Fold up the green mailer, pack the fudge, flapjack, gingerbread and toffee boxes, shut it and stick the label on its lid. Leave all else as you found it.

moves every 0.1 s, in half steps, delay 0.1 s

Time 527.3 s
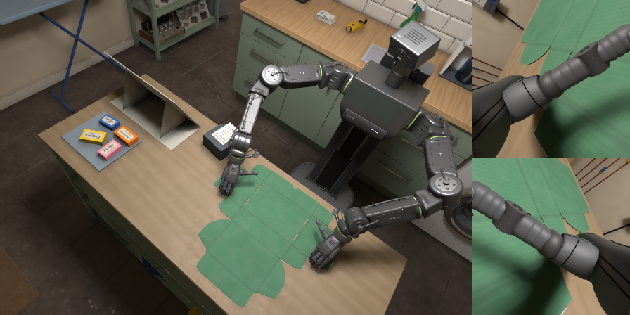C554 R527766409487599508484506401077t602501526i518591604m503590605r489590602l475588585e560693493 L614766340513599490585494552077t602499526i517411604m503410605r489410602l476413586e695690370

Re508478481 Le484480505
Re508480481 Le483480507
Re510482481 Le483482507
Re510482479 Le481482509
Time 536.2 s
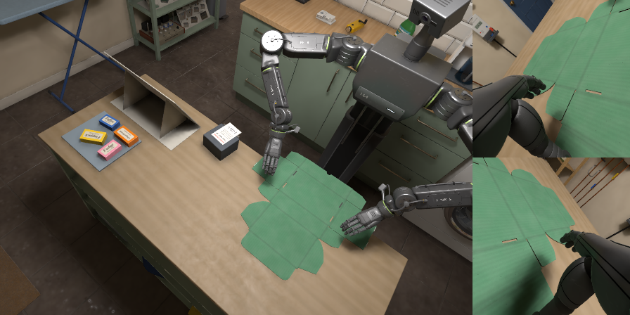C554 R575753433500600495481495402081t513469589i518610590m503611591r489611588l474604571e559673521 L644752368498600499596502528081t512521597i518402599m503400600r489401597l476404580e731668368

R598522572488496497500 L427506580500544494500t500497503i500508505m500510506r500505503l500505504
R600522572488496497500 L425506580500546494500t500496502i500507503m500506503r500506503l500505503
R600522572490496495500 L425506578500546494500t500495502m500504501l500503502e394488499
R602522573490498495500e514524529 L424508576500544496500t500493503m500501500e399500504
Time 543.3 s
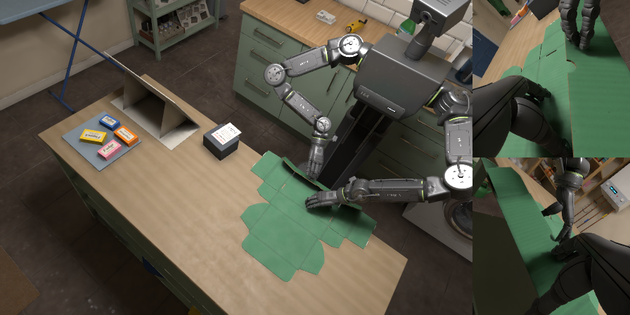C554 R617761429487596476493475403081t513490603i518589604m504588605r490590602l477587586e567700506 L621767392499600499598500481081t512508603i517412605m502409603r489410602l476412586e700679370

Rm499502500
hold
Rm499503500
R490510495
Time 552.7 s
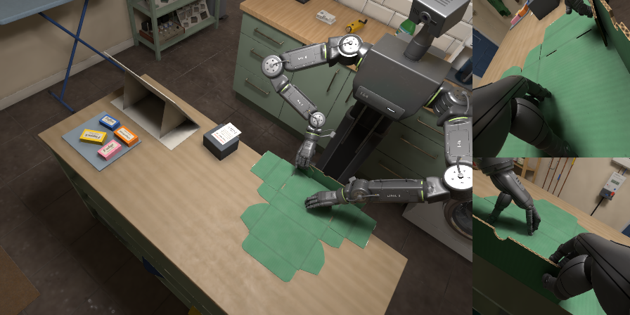C554 R611757432518594472444486418002t513537601i517554603m503550604r490555602l477577591e565695513 L620767391499600500598500481081t513509604i517413605m502410603r489410602l476412586e700679370

Rr500496500l500497501
Rm500483493
Rt503523488i500490496
hold
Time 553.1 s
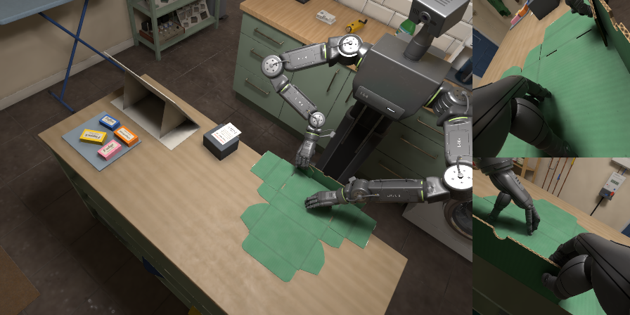C554 R611757432518594472444486418002t513537601i517553603m502549605r490551602l477572592e565695513 L620767391499600500598500481081t513509604i517413605m502410603r489410602l476412586e700679370

Rt503524487i500489496m504483492r500499500
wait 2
R497502494t502517491i500492497m504487494
R495500488t501505498i500498499m502496499e497492486
R493500481t500499500i500501500m499500500r500501500l500501500
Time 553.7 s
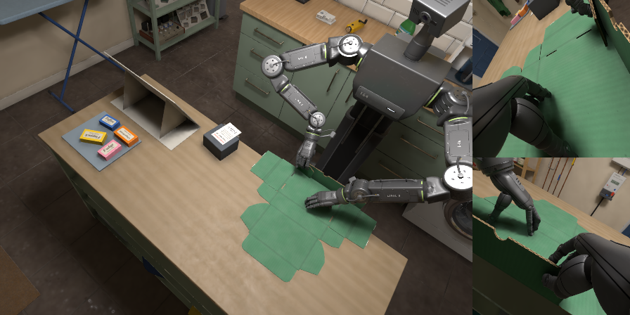C554 R611757431518594472444486418002t513536602i518553603m501549605r490550602l477572592e564694512 L620767391499600500598500481081t513509604i517413605m502410603r489410602l476412586e700679370

R492498479t500499500i500501500m499501500r500502500l500502500
R492498477t500499499i500502500m499502499r500503500l500502500
R492496479t501499499i500503500m499503499r500504500l500502499
R490496479t501493501i500507501m499508500r500508500l500504499
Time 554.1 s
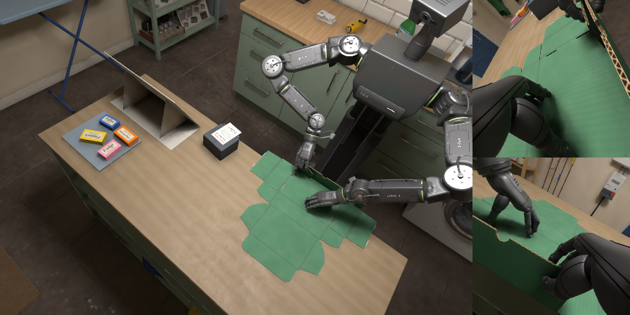C554 R610756428518594472444487418010t511531603i518555603m500551605r489551602l476574592e564693510 L620767391499600500598500481081t513509604i517413605m502410603r489410602l476412586e700679370

R490492479t502485501i500514502m501514500r500512500l500509496
R491476481504494502500t503478501i500519502m501514500r500516500l499513494
R493456485508488505500t503473499i500519501m502514500r500518500l500517491
R495438492512484505500t502470497i500517500m500519500r500514501l500518488 L506516504
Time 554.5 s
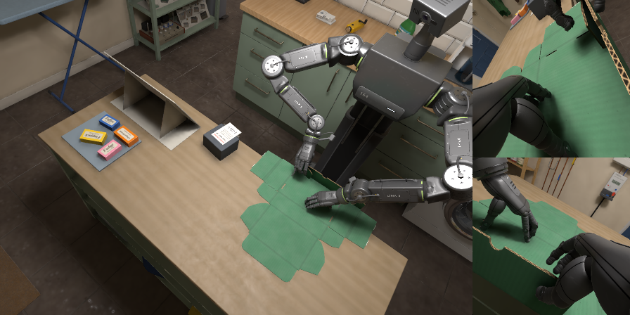C554 R608754425518595473445487417045t513511604i518572606m501565605r489566602l477581589e563691508 L620767391499600500598500481081t513509604i517413605m502410603r489410602l476412586e700679370

R494432496514482505500t501475496i500519495m502520500r501514501l499517487 L506508504
R496446498512486503500t499490499i500514495m502517500r501515500l498514487e485450493 L506494504
R498468498508490503500t499501501i500507497l498509491e491466491 L506474502m501502502
R500486496504492502500t499505502i500502499r500507499l500502497e495478490 L508442499
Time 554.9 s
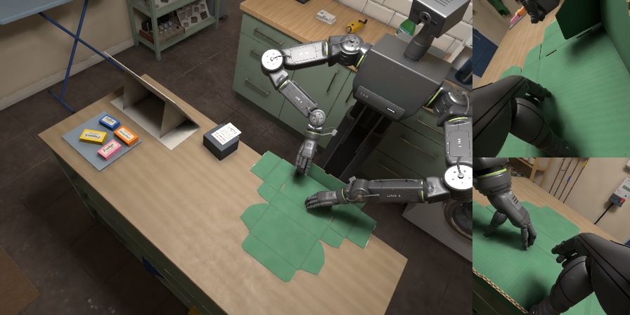C554 R607745425518597481453492412081t514485602i518591603m503587606r490585603l475601574e561683507 L621766391501600500598499481081t513508604i517413605m503409604r489410602l476412586e700677370

R503494492504490504500i500500499l501498502 L511406493t500502499i500498499
R504496480507482511500i500499501l501497504 L515384489e535422487
R505498468513474515500i500499500l501497503 L521380486
R506498456516466519500l501496504 L549406488502492504500
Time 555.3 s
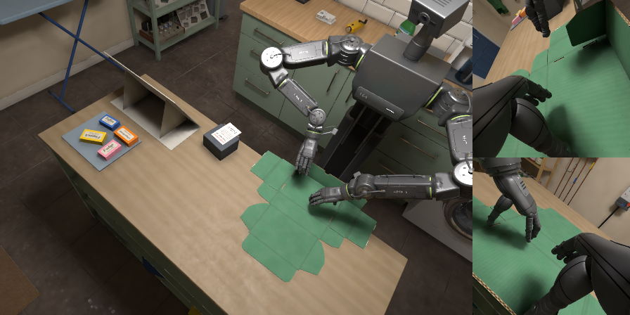C554 R607744423516598485459493409081t513489603i517589604m503589606r490589602l476601575e560680503 L622752390503600499598497481081t513509603i517414605m503411605r489410602l476412586e705666368

R504498452518462520500l500496503 L579440490501486510500
R504498450520462522500l500497502 L609470497503478516500
R506504454518462520500l500498502 L626488500502474520500
R507526468515470517500l500498501 L636498501502470522500
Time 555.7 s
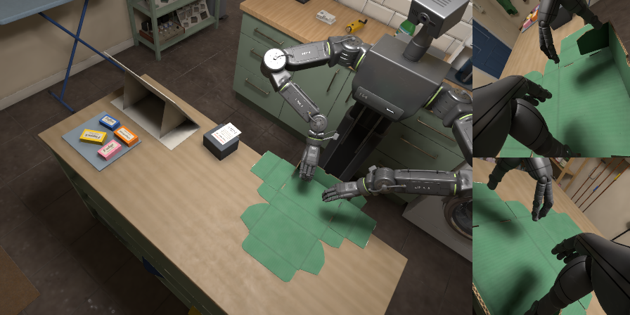C554 R607744416507600498479500402081t513490603i517589604m503589606r490589602l477594582e561674491 L634743388497600500599503489081t513510603i517415605m503411605r489410602l476412586e726666368

R505550482509480511500l499498501e516510457 L638502503502470522500
R504576496l499497502e516534471 L633508515502472520500
R504588504l500497503e515548483 L626512528503476518500
R503588508l501495504 L619520548505480516500
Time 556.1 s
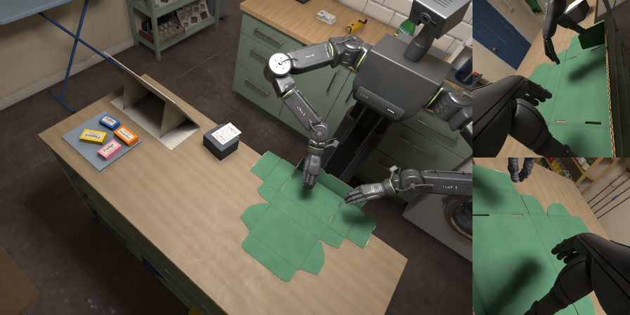C554 R608752412500600505490505401081t513490603i517589604m503589606r490589602l476591583e564678486 L655743388485599500599515505081t513510603i517415605m503411605r489410602l476412586e754672377

R503578508l500497502 L611526563507484515500
R503560506 L604530573507486515500
R502546504 L594530572507488513500
R502536504 L568520556505492508500
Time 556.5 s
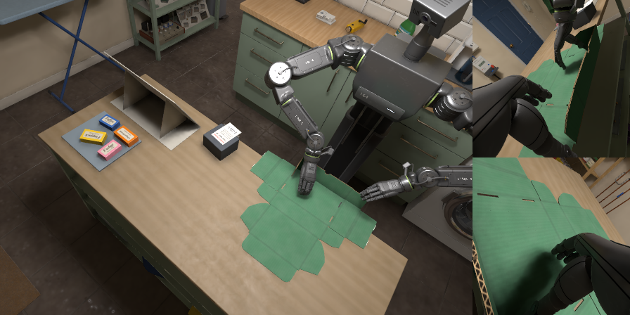C554 R608764413500600505491505401081t513490603i517589604m503589606r490589602l476587586e566685485 L672747397476597501596523515081t513510603i517414605m503411605r489410602l476412586e770672389

R500530502
R500526504
L502504504
Rm501501502
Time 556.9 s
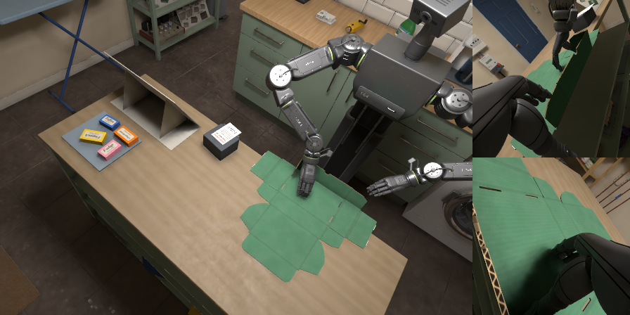C554 R609766413500600501490501400081t513490603i517589604m503589604r490589602l476588586e566687486 L679749403473596502595526518081t513510603i517414605m503411605r489410602l476412586e772671391

hold
Rm501501503
hold
hold
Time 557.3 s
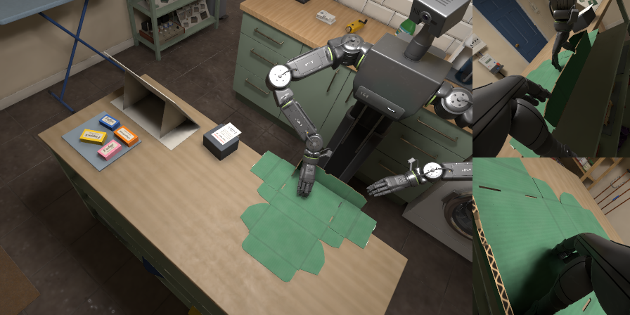C554 R609767413499600500490500400081t513489603i517589604m503588604r490589602l476588586e566688486 L679749403473596502595526518081t513510603i517414605m503411605r489410602l476412586e772671391

Rm501502503
L496500496
Rm501502503 L497502494
hold
Rm501502503 L496502496
hold
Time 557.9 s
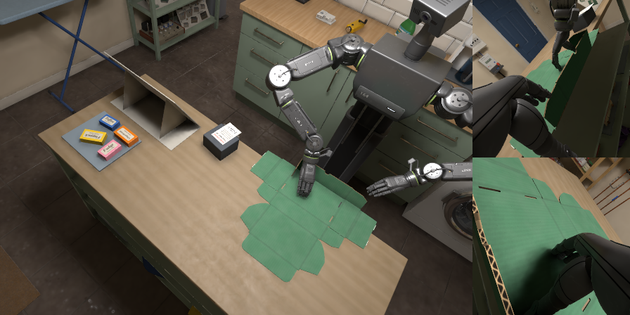C554 R609766413499600500490499400081t513489603i517589604m503588605r490589602l476588586e566688486 L679749403473596502595526518081t513510603i517414605m503411605r489410602l476412586e772671391

Rm502503502
Rm502503502
hold
Rm501504502
L498500498
hold
hold
hold
Rm502505501
hold
Rm502505500
hold
hold
hold
Rm501505501
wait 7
Rm501506501 L494542500508502497500
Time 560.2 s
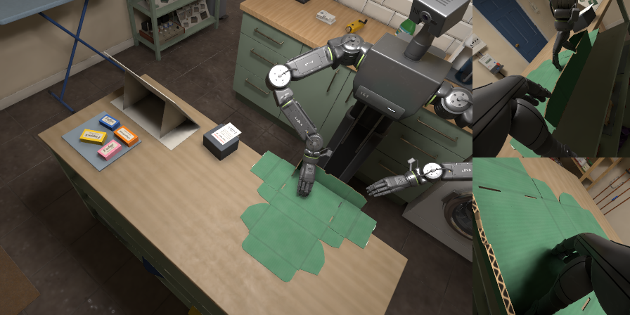C554 R609766413499600500490499401081t513489603i517589604m503589605r490589602l476588586e566688487 L679749403473596502595526518081t513510603i517412605m503411605r489410602l476412586e772671391

L490576501515502493500
L477574488517500491500
L466542471515498491500
L455510458511494491500
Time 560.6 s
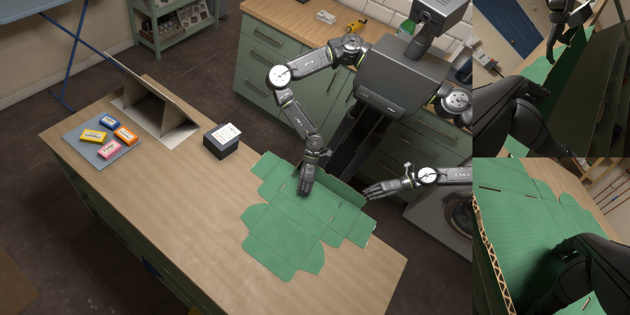C554 R609766413499600500490500401081t513489603i517589604m503589605r490589602l476588586e566688487 L677758403476597509596522519081t513510603i517412605m503411605r489410602l476412586e766677387

L447490456511488491500e453500464
L439484461513480491500e447500462
L434484469515472491500e447502462
L435486481517464493500m500498500e446512468
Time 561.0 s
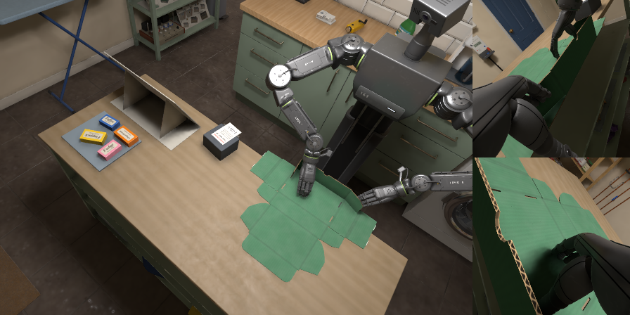C554 R609766413499600500490500401081t513489603i517589604m503589605r490589602l476588586e566688487 L669757397480597514595515527081t513510603i517412605m504413605r489411602l476412586e758677381

L436490493516458495500
L439494509514456497500
L442498525512454499500i501496499
L445500538510456503500i501495498
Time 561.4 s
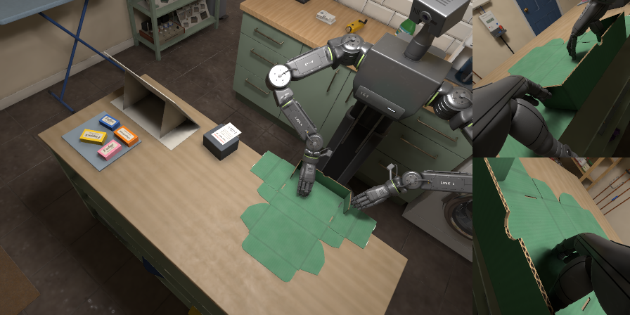C554 R609766413499600500490499401081t513489603i517589604m503589605r490589602l476588586e566688487 L659756396480596518587509549081t513510603i517415605m504411605r489411602l476412586e750682377

L452500544506458504500
L467500535504470504500i501496499
Li502497499
hold
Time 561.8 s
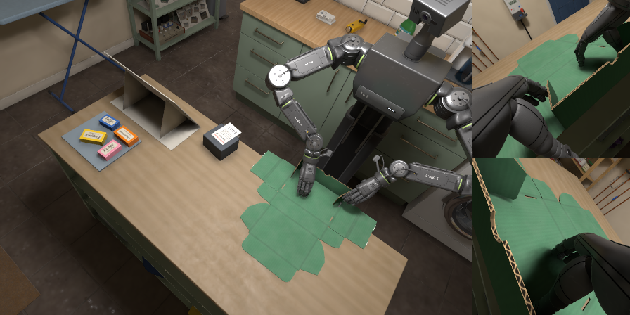C554 R608766413499600500490499400081t513489603i517589604m504589605r490589602l476588586e566688487 L652756403475595516574508566081t513510603i517409603m504411605r489411602l476412586e742690376

L496502500500498500500i501500500
Rm501507501 Li501501500
L498502498i501501501
Li501502501
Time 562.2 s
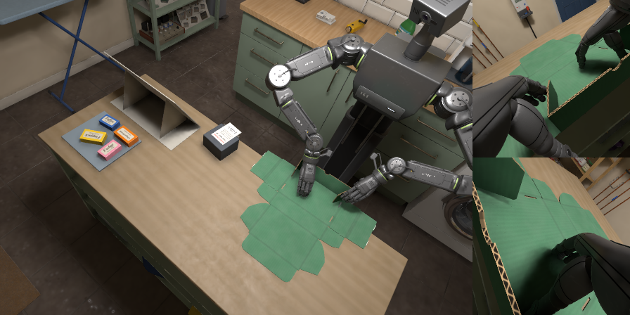C554 R609766413499600500490499401081t513489603i517589604m503589605r490589602l476588586e566688487 L652756403474595516573509568081t513510603i518409603m504411605r489411602l476412586e742690376

L496502498t500490502i500504502m500505500r500504500l500503502
L492502499500498500500i499505502
L486504499500496500500t500491501r500504500l500503502
L484504501t500495500i500505501m500505500r500504500l500504502
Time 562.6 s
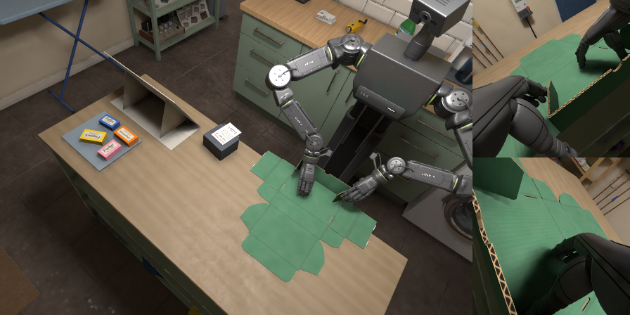C554 R609766413499600499490499401081t513489603i517589604m503589605r490589602l476588586e566688487 L651756403474595516573509568076t513502605i518413605m504415605r489414602l476415587e741691376

L484504501502496502500t499497500m500505500r500504500
Rm501507500 L484504501502494502500t499496500i501504500m500505500r500504500l501504502
L484504499t500495500i500504500m500505500r500504500
L482502499500494502500i500504500m500505500r500504500l500503501
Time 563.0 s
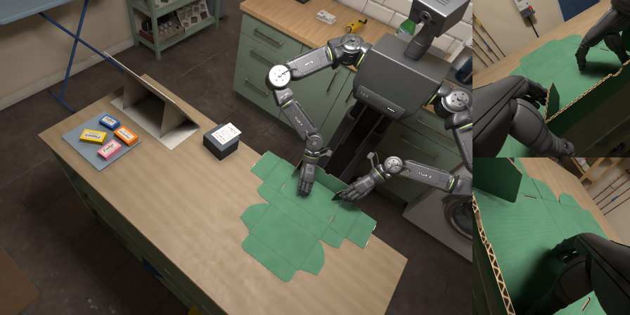C554 R609766413499600499490499401081t513489603i517589604m503589605r490589602l476588586e566688487 L649756404473595515571509570066t512497605i517418606m504420605r490419602l477419589e739693376

L482502499t500496500i500504500m500505500r500504500l500504502
L482502499500496502500t500496500i501499500m500505500r500504500e478506496
L482504499500496500500m500505500r500504500l500506501
L482504501500494500500t500497500m500505500r500504500l500507501
